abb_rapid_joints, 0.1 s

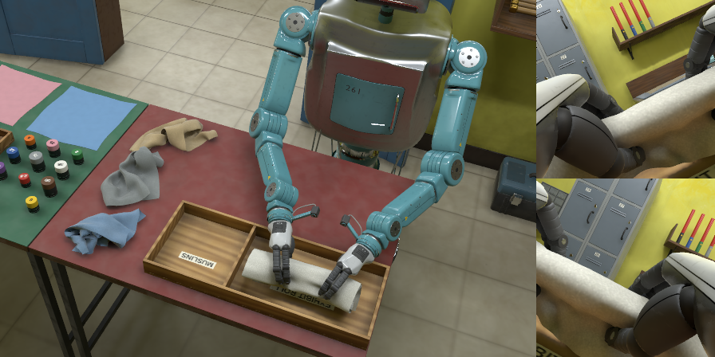R joints 50 5 -32 65 -12 -21 52, 751 -65 833, 61 33 -72, 77 -4 64, 16, tips 15 32 124, 21 62 125, 4 63 125. L joints 55 5 -37 58 1 -15 45, 756 33 833, 57 -41 -71, -77 4 -64, 15, tips 15 -35 123, 20 -64 125, 4 -65 125. Torso joints 221. Base. Camera 1609 76 2025, -69 -17 -70, -29 95 6
T_ROB_R: MoveAbsJ [49.8,5.3,-31.9,65.4,-11.9,-21.0,51.9], vmax, fine, tool0;
T_ROB_R: g_MoveTo 15.7;
T_ROB_R: Set_thumb [15.1,32.1,123.5];
T_ROB_R: Set_index [20.7,62.3,124.8];
T_ROB_R: Set_middle [4.2,63.4,124.7];
T_ROB_L: MoveAbsJ [54.6,4.9,-36.9,58.3,0.7,-14.8,44.6], vmax, fine, tool0;
T_ROB_L: g_MoveTo 15.1;
T_ROB_L: Set_thumb [15.2,-34.6,123.1];
T_ROB_L: Set_index [20.5,-64.2,124.9];
T_ROB_L: Set_middle [4.1,-65.2,124.6];
Set_torso [221.4];
Set_base [0.0,0.0,0.0];

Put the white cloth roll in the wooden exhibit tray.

T_ROB_R: MoveAbsJ [48.3,5.3,-31.3,66.4,-12.9,-20.8,52.0], vmax, fine, tool0;
T_ROB_R: g_MoveTo 1.2;
T_ROB_R: Set_thumb [16.4,44.5,119.4];
T_ROB_R: Set_index [20.3,54.3,122.2];
T_ROB_R: Set_middle [4.5,60.4,123.0];
T_ROB_L: MoveAbsJ [52.9,4.9,-36.1,59.6,-0.5,-14.7,44.4], vmax, fine, tool0;
T_ROB_L: g_MoveTo 0.0;
T_ROB_L: Set_thumb [16.4,-45.5,119.8];
T_ROB_L: Set_index [20.5,-55.7,122.5];
T_ROB_L: Set_middle [4.2,-62.6,123.6];
Set_base [0.1,0.1,0.0];
